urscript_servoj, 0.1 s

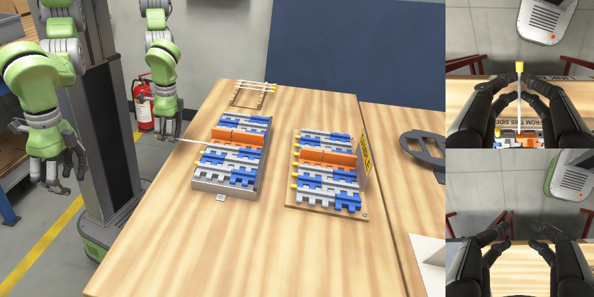R joints 46 -25 77 60 121 146 -30, 343 -475 972, 0 0 -100, -25 97 0, 31, tips 19 -24 147, 18 24 147, -18 23 147, -18 -24 146. L joints -49 0 36 73 127 139 100, 360 -127 896, 0 0 -100, -24 97 0, 1, tips 19 7 147, 18 -9 147, -18 -9 146, -18 8 147. Torso joints 783. Base. Camera 877 -775 1434, -37 73 -58, 88 47 3
servoj([0.8102, -0.4417, 1.3515, 1.0468, 2.1130, 2.5526, -0.5191]) # right
rq_move(192) # right
set_thumb([0.019, -0.024, 0.147]) # right
set_index([0.018, 0.024, 0.147]) # right
set_middle([-0.018, 0.023, 0.147]) # right
set_ring([-0.018, -0.024, 0.146]) # right
servoj([-0.8573, -0.0086, 0.6329, 1.2676, 2.2144, 2.4262, 1.7462]) # left
rq_move(253) # left
set_thumb([0.019, 0.007, 0.147]) # left
set_index([0.018, -0.009, 0.147]) # left
set_middle([-0.018, -0.009, 0.146]) # left
set_ring([-0.018, 0.008, 0.147]) # left
set_torso([0.783])
set_base([0.000, 0.000, 0.0000])

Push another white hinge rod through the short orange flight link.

rq_move(193) # right
set_index([0.018, 0.023, 0.146]) # right
set_ring([-0.018, -0.023, 0.147]) # right
servoj([-0.8369, 0.0099, 0.6258, 1.2519, 2.2166, 2.4135, 1.7277]) # left
rq_move(255) # left
set_thumb([0.019, 0.001, 0.144]) # left
set_index([0.018, 0.000, 0.143]) # left
set_middle([-0.018, -0.001, 0.143]) # left
set_ring([-0.018, 0.001, 0.144]) # left
